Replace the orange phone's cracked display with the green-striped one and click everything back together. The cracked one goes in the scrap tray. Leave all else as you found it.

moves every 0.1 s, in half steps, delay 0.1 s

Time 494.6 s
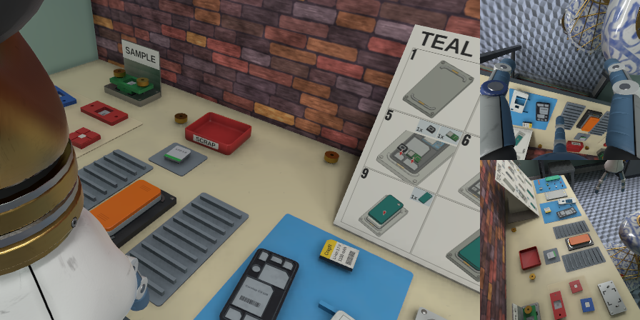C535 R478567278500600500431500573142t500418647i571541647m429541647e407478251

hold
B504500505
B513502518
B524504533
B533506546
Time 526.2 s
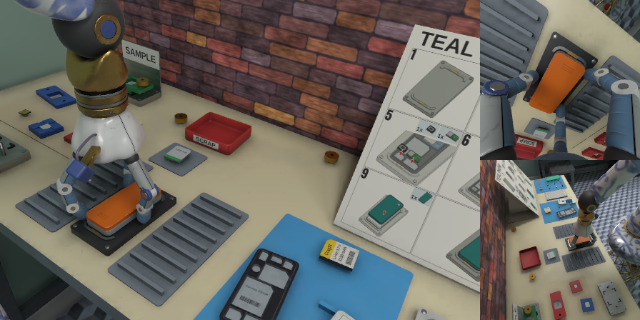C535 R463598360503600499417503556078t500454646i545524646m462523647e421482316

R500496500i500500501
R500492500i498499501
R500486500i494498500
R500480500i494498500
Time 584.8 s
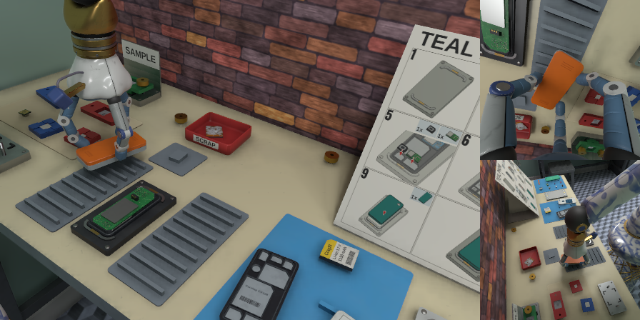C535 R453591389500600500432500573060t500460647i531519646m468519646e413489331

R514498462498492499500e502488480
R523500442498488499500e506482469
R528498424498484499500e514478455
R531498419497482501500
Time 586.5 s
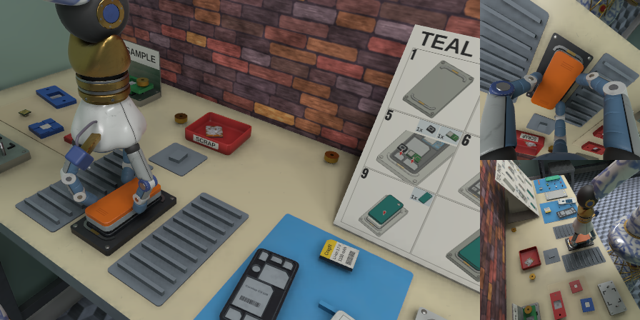C535 R463594360501600498418502557060t500460647i531519646m468519646e419481315

R500506500
R500504500
R500504500
R500504500
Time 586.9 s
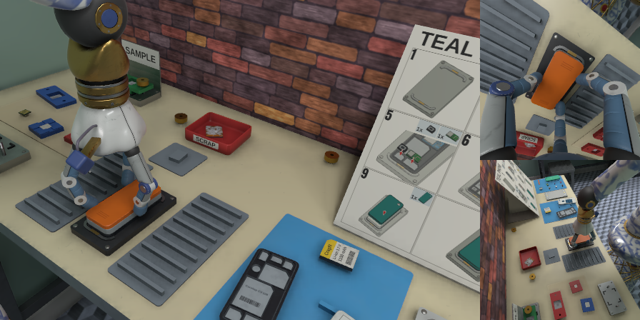C535 R464595360502600499418502556060t500460647i531519646m468519646e418482316

R500504500
hold
R500502500
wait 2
Rt500505499i500497500m501497500
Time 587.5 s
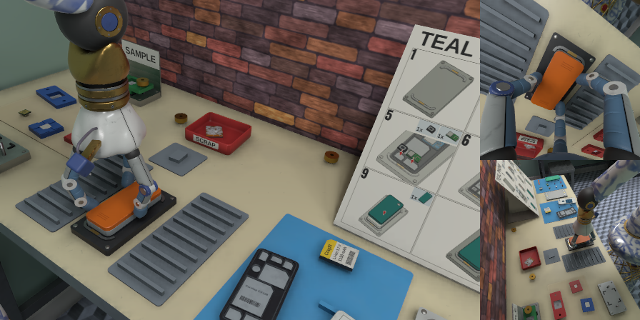C535 R463596360502600499418502557060t500460647i531519646m468519646e419482317

Rt500502500i500499500m500499500
R500500500t500499500i501500500m499500500
Rt500499500i501501500m498501500
Rt500498500i502501500m498501500
Rt500498500i503501500m497501500
Rt500495500i506503500m495503500
Rt500496499m495502500
Rt500498499i504502500
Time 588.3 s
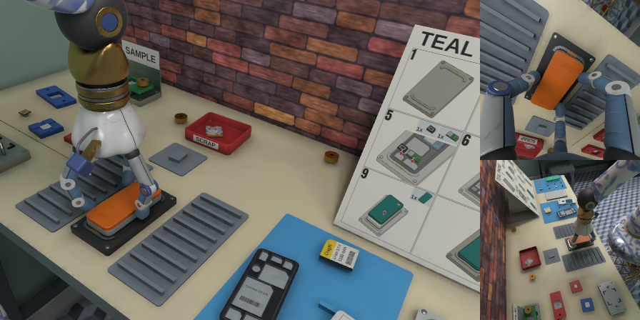C535 R463596360502600499418502557071t500455647i537522646m463522646e419482317

hold
Ri502500501
R500498500
hold
R500498500
R500496500
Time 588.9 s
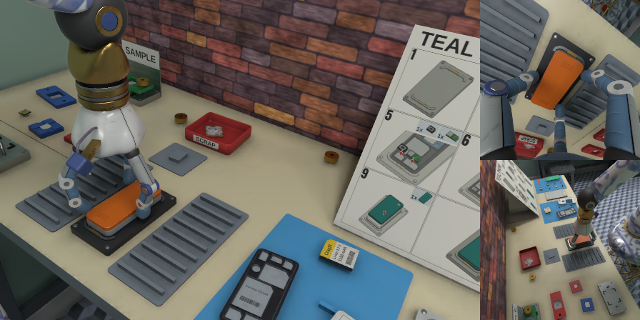C535 R463596360502600499418502556074t500454646i540522647m461522646e419482316

R500492500
R500490500
R500488500
R500486500
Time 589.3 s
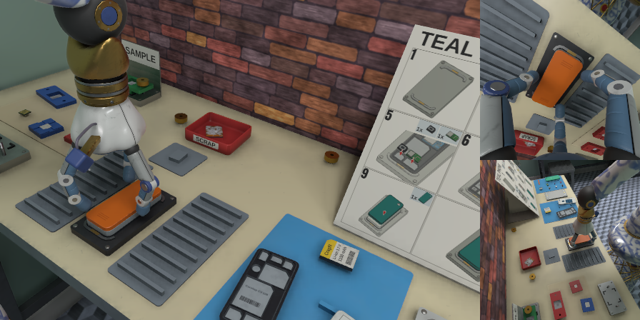C535 R463594360502600499418502557074t500454646i540522647m461522646e418481315

R504486497
R506488497501500503500
R512492491
R519496486
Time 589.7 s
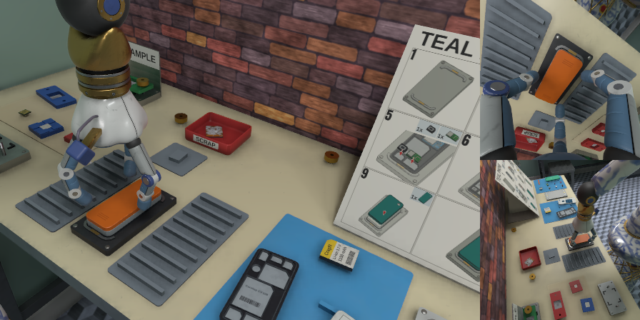C535 R464592360501600499417501556074t500454646i540522647m461522646e419481313

R523500483502500501500
R525502484
R520502488
R514502492499498502500
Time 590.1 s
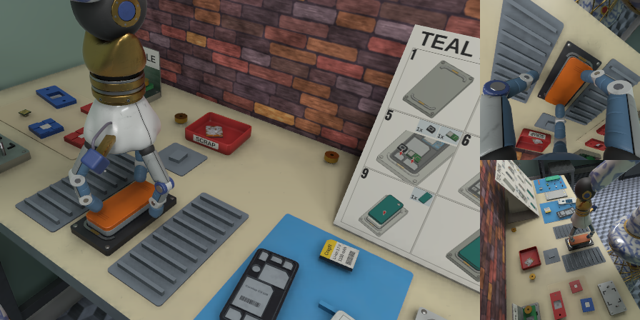C535 R469592356500600500418500557074t500454646i540522647m461522646e421481313

hold
R503500499500500500500
R500500500
hold
hold
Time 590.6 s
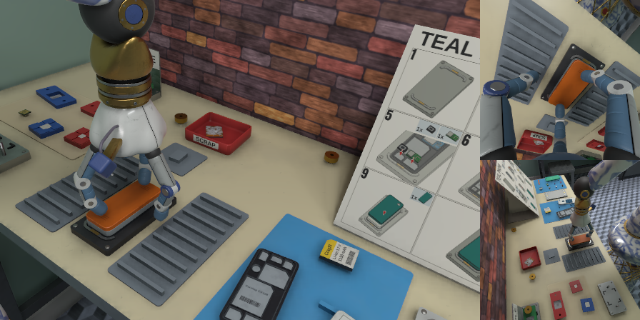C535 R470592356499600500417500556074t500454646i540522647m461522646e421481313

R500502500
R500506500
R501508498
R501510498
R500510500
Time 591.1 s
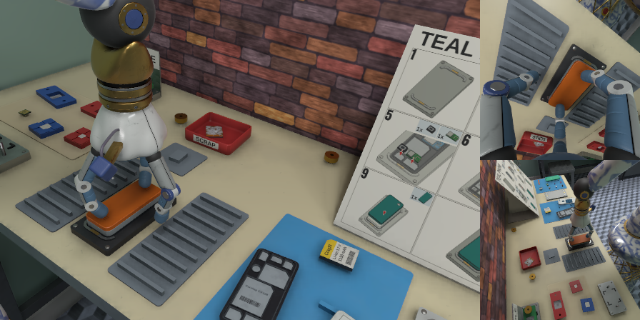C535 R471593356499600500417500556074t500454646i540522647m461522646e422481314

R500510500
R500512500m499501501
R500514500
R500516500i499500500
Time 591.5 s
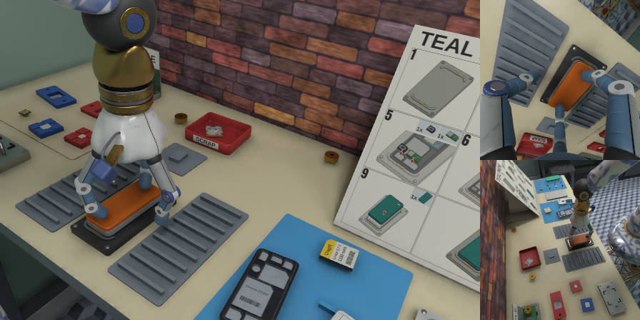C535 R471594356499600500417499556075t500454646i540523646m461522646e422481315

R500518500
R500520500i499500501
R500522500m498502502e494506519
hold
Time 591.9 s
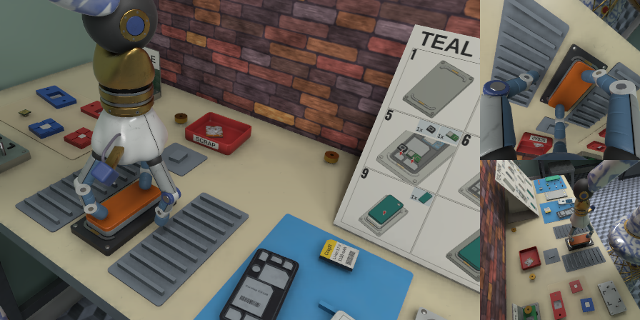C535 R471594356498600501417498556075t500454646i540523645m461522645e422481315

Rm498502503
Ri498500502
hold
R498520499i498500503
R498510499m497503503
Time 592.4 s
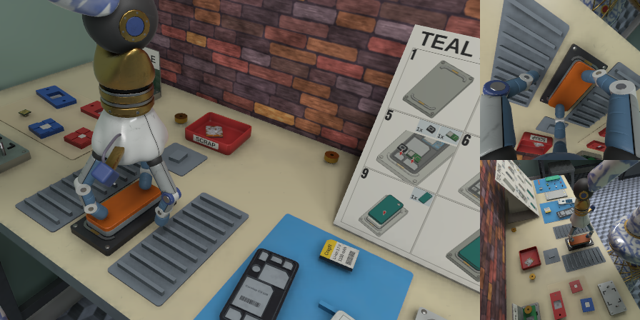C535 R471594356498600502417498556075t500454646i540523645m462522646e422482316

R500500500
R500490500i499501502
R499482502m497503501
R500484500i500500499m500500499
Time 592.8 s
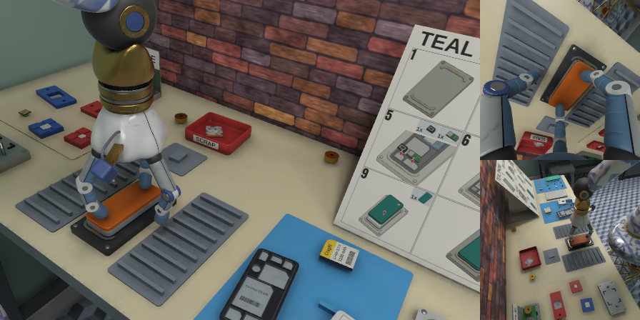C535 R471593356499600500417499556076t500454646i539523648m460524648e421481314

Rm501499498
Rm502498498
Ri501500499m501499499
R500498500t500498500i503501499m498501499
R500488500t500492500i508504499m493504500
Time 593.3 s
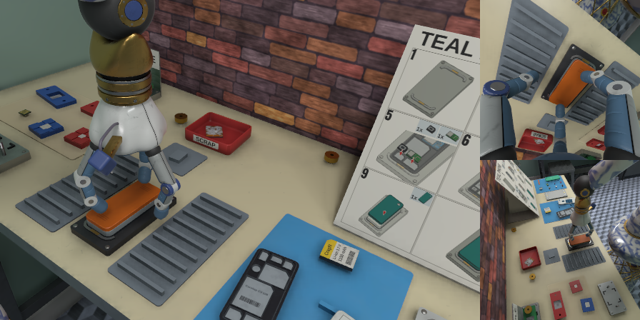C535 R470591356499600500417500556074t500454646i539523647m461523647e421481313

R500478500t500487500i512507500m488507500
R500464500t500483500i515508500m485508500
R497454501t500482500i516509500m484509500
R490444494t500483500i516509500m484509500
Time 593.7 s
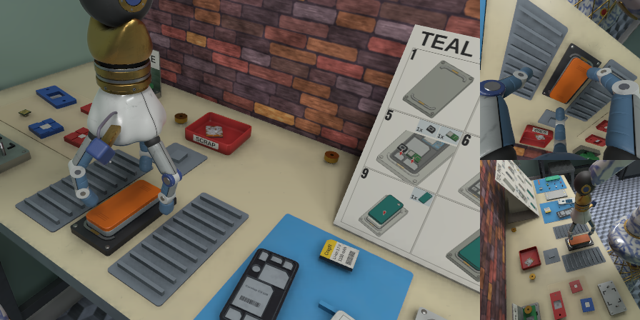C535 R471586356499600500417500556100t500442647i550529647m450529647e421480309

R481438489t500482500i516509500m484509500
R472440484t500489500
R467446482t500494500
R467454482
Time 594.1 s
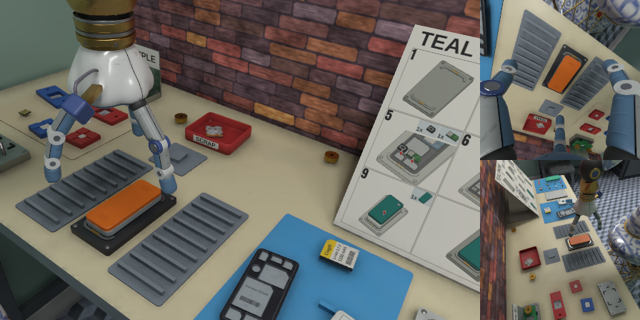C535 R467574354500600500417500556142t500419647i570540647m430540647e421477296

R472464484
R479474488
R486482492
R493492496
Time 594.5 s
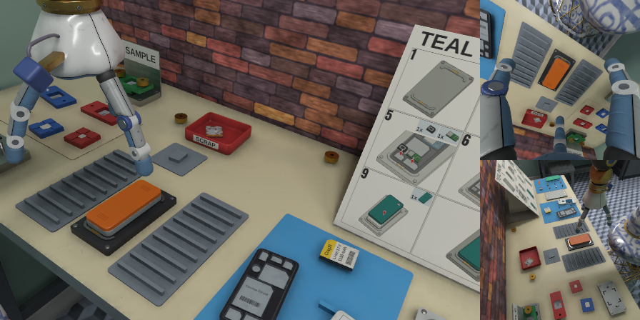C535 R461565350500600500417500556142t500418647i571541647m429541647e422477284

R498498499500498500500
hold
hold
hold
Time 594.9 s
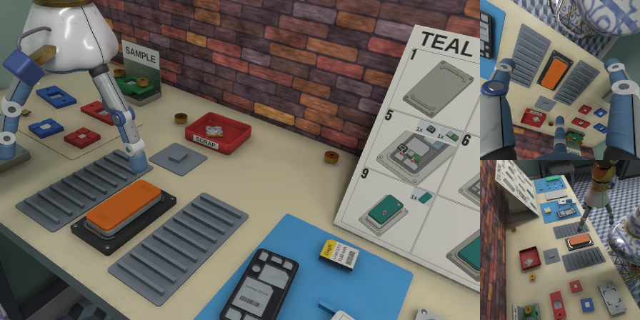C535 R460564349500600500417500555142t500418647i571541647m429541647e422477282

hold
hold
hold
hold
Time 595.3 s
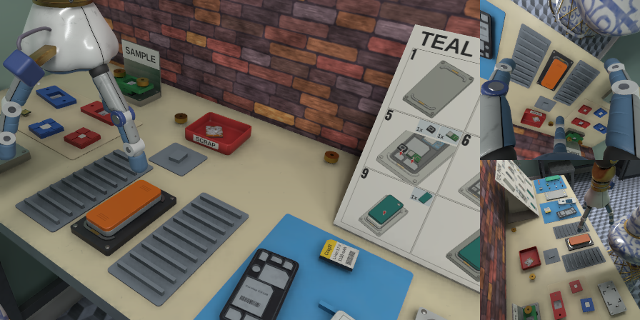C535 R460564349500600500417500555142t500418647i571541647m429541647e422477282

hold
hold
hold
hold
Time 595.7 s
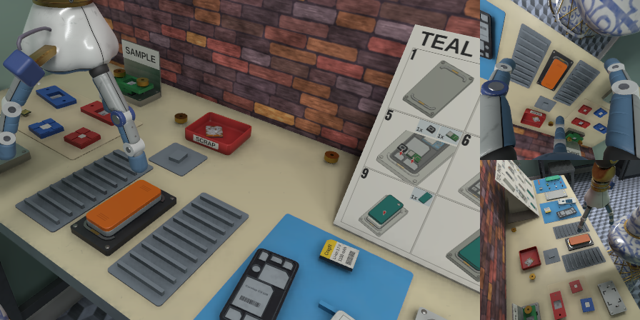C535 R460564349500600500417500555142t500418647i571541647m429541647e422477282

done
